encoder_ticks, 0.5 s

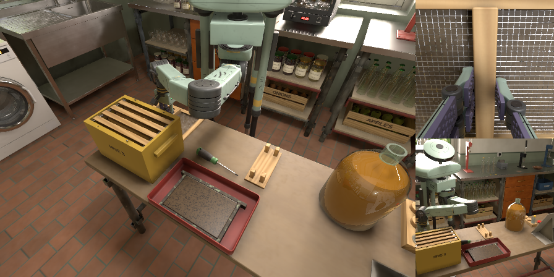R joints 7 103 91 142 83 80 -122, 289 -296 30, 0 0 -100, 43 90 0, 21. Torso joints 601. Base. Camera 1078 -5 686, -70 -9 -71, -12 99 -1
2128,3216,3085,3659,2992,2953,660,21,601,0,0,2048

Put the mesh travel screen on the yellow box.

2123,3225,3059,3657,2966,2962,665,12,601,0,0,2048
